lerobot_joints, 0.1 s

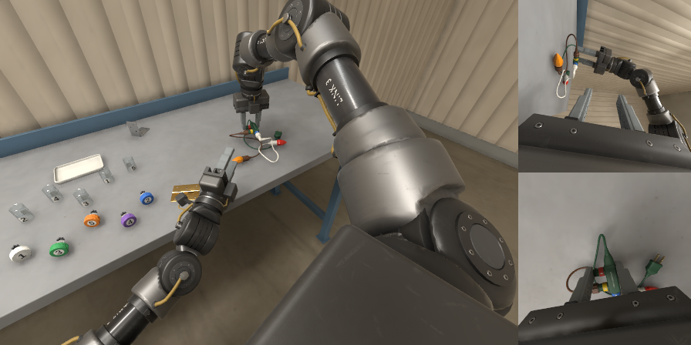R joints -61 146 11 58 -37 43 -26, 637 -580 53, 13 -7 -99, -49 -87 0, 39. L joints 47 -17 -82 75 21 -10 -51, 487 -358 107, 44 -87 22, -10 20 97, 45. Torso joints 633. Camera 107 -62 486, 51 -54 -67, -73 -69 0
{"right_j1.pos": -61.3, "right_j2.pos": 146.3, "right_j3.pos": 11.4, "right_j4.pos": 57.9, "right_j5.pos": -36.6, "right_j6.pos": 43.1, "right_j7.pos": -26.5, "right_grip.pos": 36, "left_j1.pos": 47.0, "left_j2.pos": -16.7, "left_j3.pos": -82.2, "left_j4.pos": 74.6, "left_j5.pos": 21.0, "left_j6.pos": -10.0, "left_j7.pos": -51.2, "left_grip.pos": 41, "t1.pos": 633.2}

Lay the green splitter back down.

{"right_j1.pos": -65.4, "right_j2.pos": 146.6, "right_j3.pos": 18.2, "right_j4.pos": 53.2, "right_j5.pos": -43.1, "right_j6.pos": 42.5, "right_j7.pos": -31.1, "right_grip.pos": 0, "left_j1.pos": 47.0, "left_j2.pos": -16.7, "left_j3.pos": -82.2, "left_j4.pos": 74.7, "left_j5.pos": 21.0, "left_j6.pos": -10.1, "left_j7.pos": -51.2, "left_grip.pos": 41, "t1.pos": 632.8}
